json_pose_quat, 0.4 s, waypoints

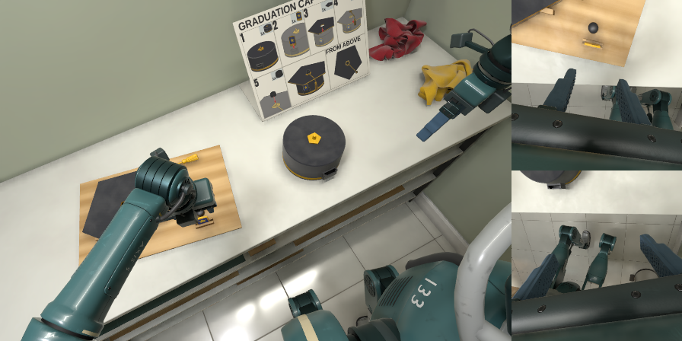R 395 -185 253, 2 25 -97, 37 -90 -23, 110. L 391 353 179, 14 0 -99, -1 -100 0, 54. Base. Camera 139 246 754, 47 -7 -88, -28 -96 -7
{"right": {"position": [0.395, -0.185, 0.253], "rotation": [0.122, -0.975, -0.184, -0.031], "gripper": 0.110}, "left": {"position": [0.391, 0.353, 0.179], "rotation": [0.002, -0.998, 0.005, -0.068], "gripper": 0.054}, "base": [0.000, 0.000, 0.000]}

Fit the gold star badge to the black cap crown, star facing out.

{"right": {"position": [0.394, -0.193, 0.251], "rotation": [0.124, -0.972, -0.195, -0.031]}, "left": {"position": [0.411, 0.366, 0.085], "rotation": [0.001, -0.996, 0.001, -0.091]}}
